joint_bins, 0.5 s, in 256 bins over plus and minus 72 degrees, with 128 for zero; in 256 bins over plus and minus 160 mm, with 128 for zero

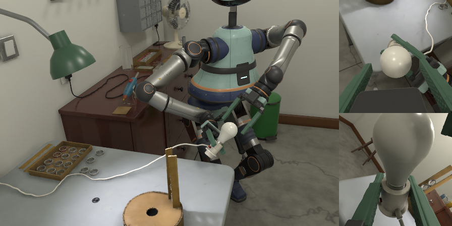R joints 46 69 -98 126 -45 -91 -110, 449 -356 93, 93 -37 -1, -24 -63 73, 39. L joints 113 -20 -129 62 2 29 144, 435 -276 160, -2 -73 -68, -90 -29 33, 80. Torso joints 222. Camera 1234 -905 719, -81 37 -45, 44 89 -6

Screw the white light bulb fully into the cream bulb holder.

128 128 128 128 128 128 128 94 106 122 144 108 83 134 152 233 128
